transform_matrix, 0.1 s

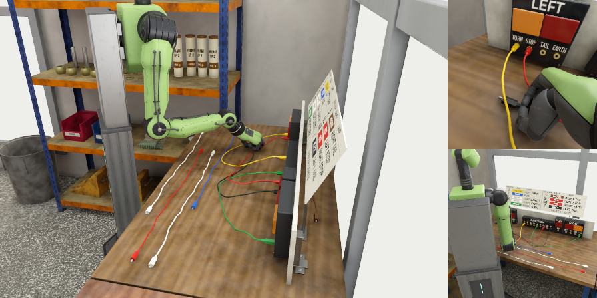R 452 -164 -5, 22 35 -91, 85 -53 0, 0, tips 18 39 105, 19 55 107, 7 43 69, -10 41 62. Base. Camera -190 -1471 697, 32 84 -44, 93 -36 0
matrix: 0.479 0.850 0.220 0.452 0.774 -0.527 0.351 -0.164 0.414 0.002 -0.910 -0.005; gripper: 0.000; thumb: 0.018 0.039 0.105; index: 0.019 0.055 0.107; middle: 0.007 0.043 0.069; ring: -0.010 0.041 0.062
base: 0.000 0.000 0.000

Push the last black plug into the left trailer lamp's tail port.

matrix: 0.480 0.850 0.218 0.452 0.774 -0.527 0.351 -0.164 0.413 0.000 -0.911 -0.006; gripper: 0.005; thumb: 0.017 0.032 0.106; index: 0.018 0.061 0.108; middle: 0.006 0.044 0.074; ring: -0.010 0.040 0.065
